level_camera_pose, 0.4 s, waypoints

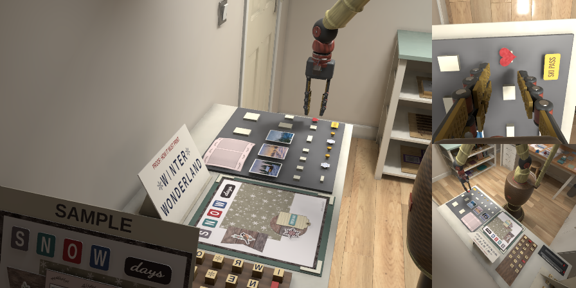R 374 660 1597, 0 100 -1, 95 -1 -30, 37. Base. Camera 729, 2 45 89, 100 -4 0
R594665649500600499595499470037 B500500500

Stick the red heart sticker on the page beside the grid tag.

R597666654501600500595499470037
